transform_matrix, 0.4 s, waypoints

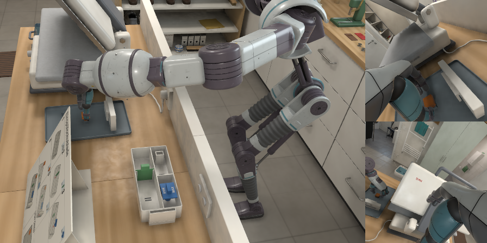R 601 29 476, 0 0 -100, 100 0 0, 119, tips 21 -14 152, 30 130 154, 6 130 155. L 822 328 59, 0 0 -100, -19 98 0, 43, tips 21 -27 153, 29 -90 154, 5 -90 154. Base. Camera 638 1474 956, -12 -77 -63, -99 8 9
right matrix: 0.000 1.000 -0.002 0.601 1.000 0.000 0.003 0.029 0.003 -0.002 -1.000 0.476; gripper: 0.119; thumb: 0.021 -0.014 0.152; index: 0.030 0.130 0.154; middle: 0.006 0.130 0.155
left matrix: -0.983 -0.185 0.002 0.822 -0.185 0.983 0.003 0.328 -0.003 0.003 -1.000 0.059; gripper: 0.043; thumb: 0.021 -0.027 0.153; index: 0.029 -0.090 0.154; middle: 0.005 -0.090 0.154
base: 0.000 0.000 0.000

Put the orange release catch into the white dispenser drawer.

right matrix: 0.000 1.000 0.000 0.600 1.000 0.000 0.000 0.029 0.000 0.000 -1.000 0.476
left matrix: -0.983 -0.185 0.003 0.821 -0.185 0.983 0.003 0.327 -0.004 0.003 -1.000 0.045; gripper: 0.024; thumb: 0.021 -0.035 0.153; index: 0.030 -0.082 0.154; middle: 0.005 -0.082 0.154
